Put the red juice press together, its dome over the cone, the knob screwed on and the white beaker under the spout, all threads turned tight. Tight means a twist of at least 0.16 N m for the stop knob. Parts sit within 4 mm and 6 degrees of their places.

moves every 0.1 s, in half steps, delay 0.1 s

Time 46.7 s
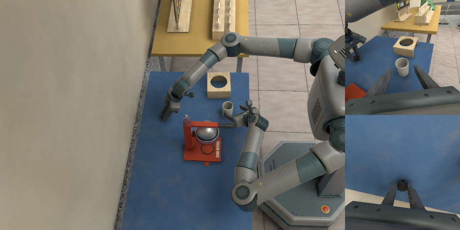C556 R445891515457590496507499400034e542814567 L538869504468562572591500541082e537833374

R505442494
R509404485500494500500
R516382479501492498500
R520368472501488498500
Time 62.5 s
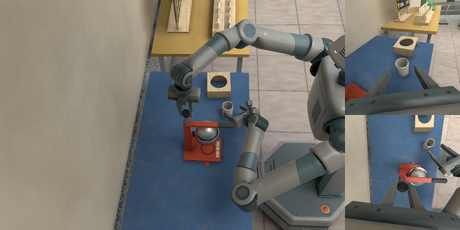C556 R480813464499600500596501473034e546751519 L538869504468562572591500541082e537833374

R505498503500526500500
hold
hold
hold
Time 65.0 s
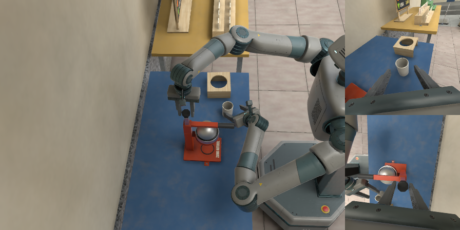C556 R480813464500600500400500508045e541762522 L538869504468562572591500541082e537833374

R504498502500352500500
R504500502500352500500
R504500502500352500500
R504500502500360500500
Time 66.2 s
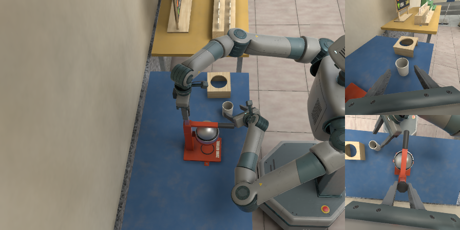C556 R480813463500600500483500401034e540765522 L538869504468562572591500541082e537833374

hold
hold
R503498504500546500500
R503498504500592500500e504492495
R503498504500628500500
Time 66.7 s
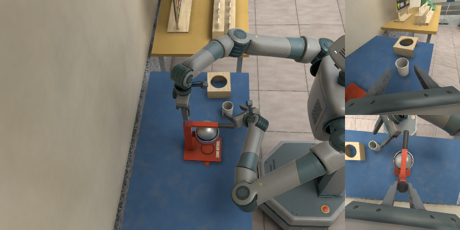C556 R480813463500600500479500402034e540765522 L538869504468562572591500541082e537833374

R503498504500640500500
R504498506500646500500
R504498506500648500500
R504498506500648500500
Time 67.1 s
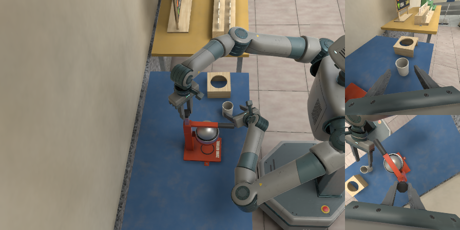C556 R480813463500600500419500442034e540763522 L538869504468562572591500541082e537833374

R504498506500648500500
R506498507500648500500
R506498507500648500500
R506498505500648500500
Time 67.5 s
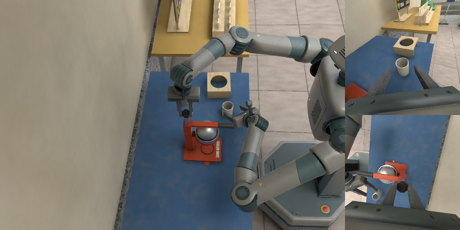C556 R480813463500600500402500520034e541762522 L538869504468562572591500541082e537833374

R508498506501646498500
R508498506501646498500e506486487
R508498506501648498500
R509498504499648497500
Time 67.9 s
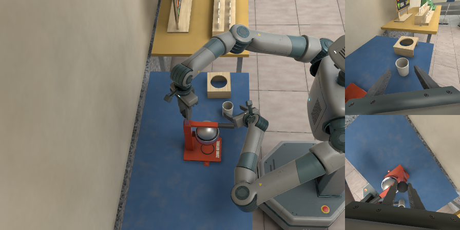C556 R479813463499600500448500585034e542760522 L538869504468562572591500541082e537833374

R509498504499648497500
R509498504499648497500
R509498504498648499500
R510498502498646499500
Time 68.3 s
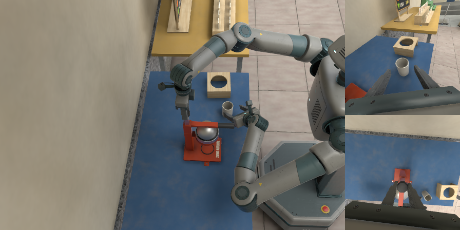C556 R479813464499600500528500596034e543757521 L538869504468562572591500541082e537833374

R508498502498646499500
R508498502498646499500
R508498502500648500500
R508498502500648500500
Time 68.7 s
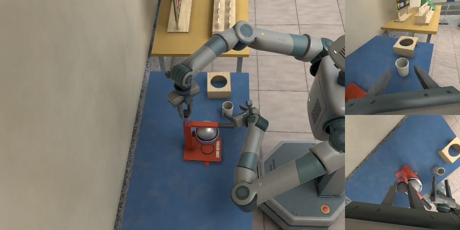C556 R480813464500600500589500545034e544754520 L538869504468562572591500541082e537833374

R506498501500642500500
R506498501500618500500
R506498501500588500511e506492483
R506498501500554500500
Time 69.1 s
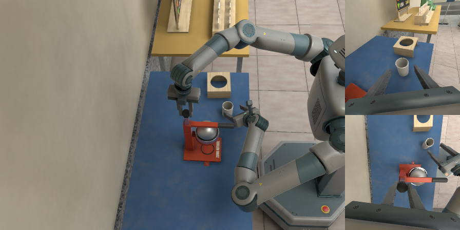C556 R480813464500600500595500469034e545752519 L538869504468562572591500541082e537833374

hold
hold
hold
hold
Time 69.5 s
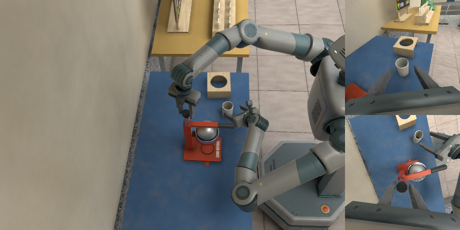C556 R480813464500600500585500448045e546750518 L538869504468562572591500541082e537833374

hold
R504498502500456500500
R504498502500414500500
R501498503500380500500
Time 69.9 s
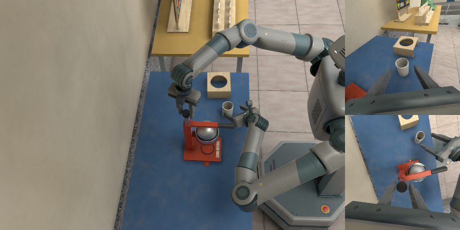C556 R480813464500600500590500457045e546750518 L538869504468562572591500541082e537833374

R501498503500366500500
R501498503500362500500
R504498502500362500500
R504498502500362500500
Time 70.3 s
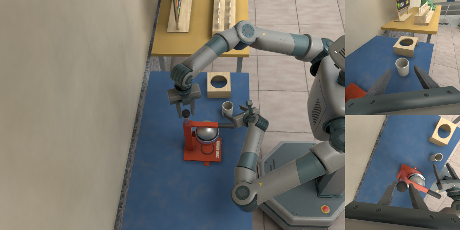C556 R480813464500600500596500530045e545753519 L538869504468562572591500541082e537833374

R504498502500360500500
R504498502500360500500
R504498502500360500500
R504500502500362500500
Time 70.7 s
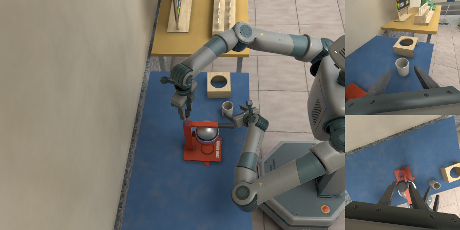C556 R480813464500600500547500588045e543756521 L538869504468562572591500541082e537833374

R503498504500362500500
R504498502500362500500
R504498502500360500500
R502498501500360500500
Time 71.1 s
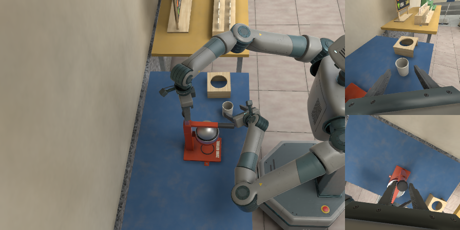C556 R480813464500600500471500596045e542759521 L538869504468562572591500541082e537833374

R502498501500360500500
R504498502500362500500
R504500502500362500500e497510496
R504498502500360500500
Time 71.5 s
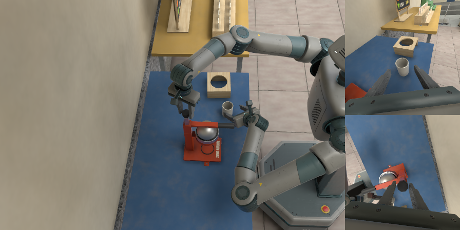C556 R480813464500600500412500547045e541761521 L538869504468562572591500541082e537833374

R504498502500360500500
R504498502500360500500
R503498504500362500500
R503498504500362500500
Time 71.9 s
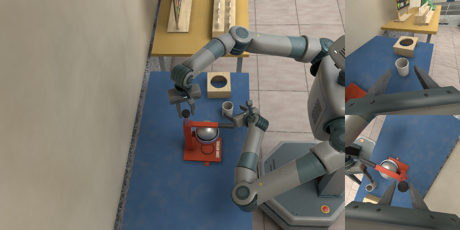C556 R480813464500600500404500471045e541762522 L538869504468562572591500541082e537833374

R503498504500362500500
R504498502500360500500
R502498501500368500500
R502498501500404500500
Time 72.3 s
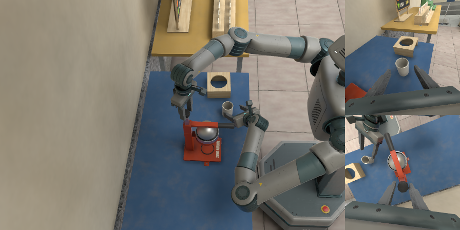C556 R480813464500600500452500412045e540764522 L538869504468562572591500541082e537833374

R504498502500446500500
hold
R504498502500494500486
hold
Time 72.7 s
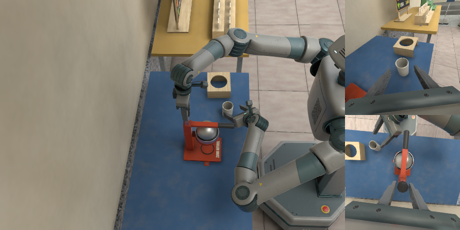C556 R480813464500600500483500401045e540765522 L538869504468562572591500541082e537833374

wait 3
R503498504500500500495
hold
hold
R503498504500546500500
R503498504500592500500
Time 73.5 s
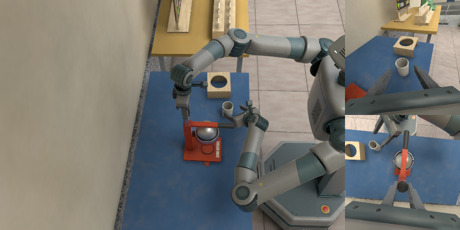C556 R480813463500600500484500401034e540765522 L538869504468562572591500541082e537833374

R503498504500628500500
R503498504500642500500
R505498504500646500500
R504498506500648500500
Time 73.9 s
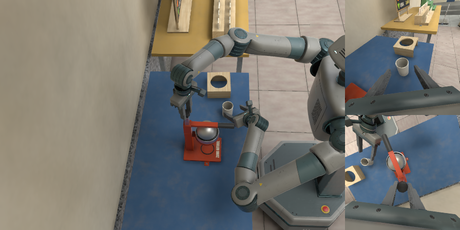C556 R480813463500600500432500427034e540764522 L538869504468562572591500541082e537833374

R504498506500648500500e505488494
R504498506500648500500
R506498507500648500500
R506498507501648498500
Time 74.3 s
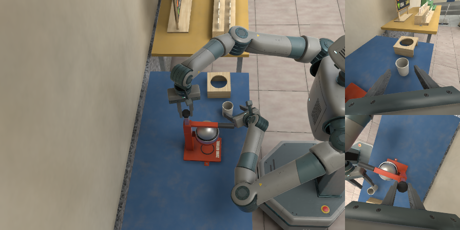C556 R480813463500600499400500500034e541762522 L538869504468562572591500541082e537833374

R506498505501648498500
R506498505501648498500
R508498506501648498500
R508498506501646498500
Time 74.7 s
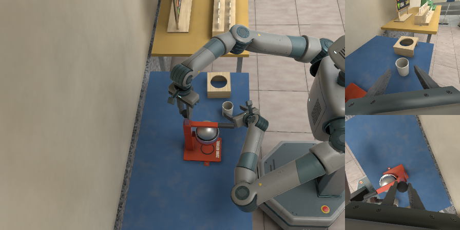C556 R480813463499600500432500573034e542760522 L538869504468562572591500541082e537833374

R509498504499646497500
R509498504498648499500
R509498504498648499500e505484489
R509498504498648499500
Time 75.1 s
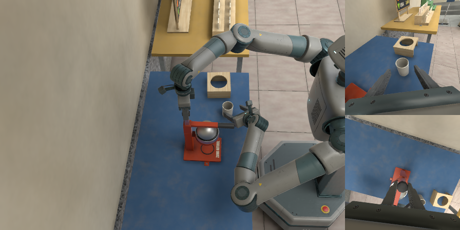C556 R479813463499600500507500600034e542758521 L538869504468562572591500541082e537833374

R510498502498648499500
R508498502498648499500
R508498502498646499500
R508498502498646499500
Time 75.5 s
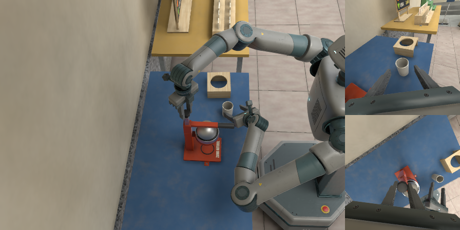C556 R480813464499600500578501562034e544755521 L538869504468562572591500541082e537833374

R508498502500646500500
R506498501500644500500
R506498501501620498500
R506498501500590500511
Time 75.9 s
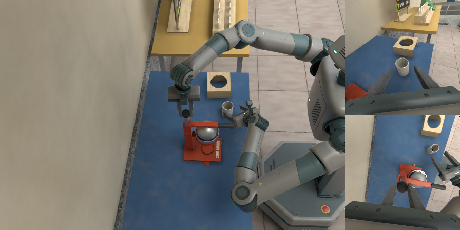C556 R480813464499600500599501486034e545752520 L538869504468562572591500541082e537833374

R506498501500554500500
R504498502
hold
hold
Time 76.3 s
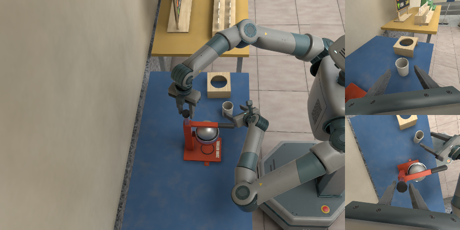C556 R480813464499600500586501448045e546751519 L538869504468562572591500541082e537833374

hold
hold
R504498502500456500500
R504498502500412500500
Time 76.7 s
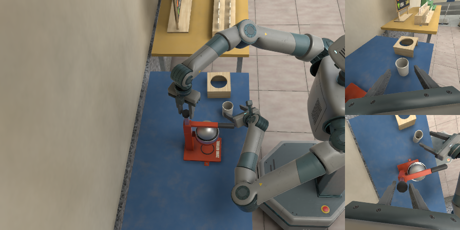C556 R480813464500600500585501448045e546751518 L538869504468562572591500541082e537833374

R504498502500378500500
R503500504500366500500
R503498504500362500500
R503498504500362500500
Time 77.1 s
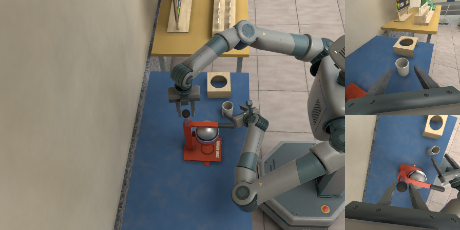C556 R480813464500600500599500510045e545753520 L538869504468562572591500541082e537833374

R504498502500362500500
R504498502500362500500
R504498502500360500500
R502498501500360500500
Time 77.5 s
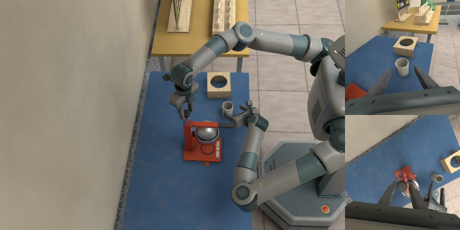C556 R480813464500600500563500577045e543756521 L538869504468562572591500541082e537833374

R504498502500360500500
R502498501500362500500
R504500502500362500500
R504500502500362500500e496514498
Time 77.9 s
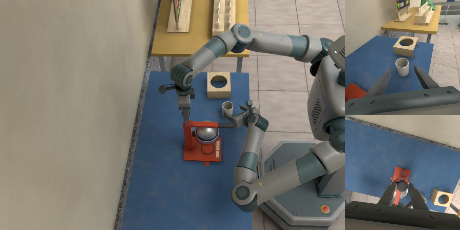C556 R480813464500600500490500600045e542759521 L538869504468562572591500541082e537833374

R504498502499360502500
R504498502499360502500
R504498502500360500500
R504498502500362500500
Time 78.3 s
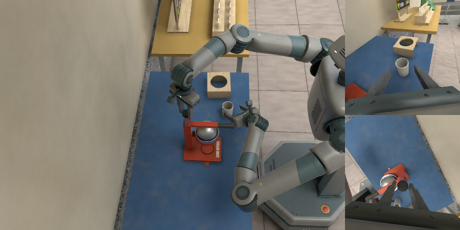C556 R480813464500600500423500563045e541760522 L538869504468562572591500541082e537833374

R501498503500362500500
R502498501500362500500
R503498504500360500500
R504498502500360500500
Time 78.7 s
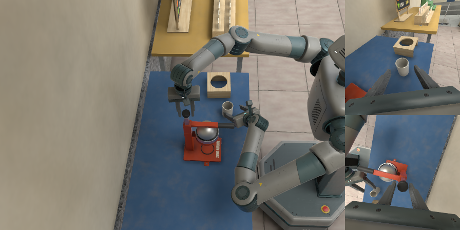C556 R480813464500600500400500491045e541763522 L538869504468562572591500541082e537833374

R504498502500360500500
R504498502500362500500
R504498502500362500500
R504498502500368500500
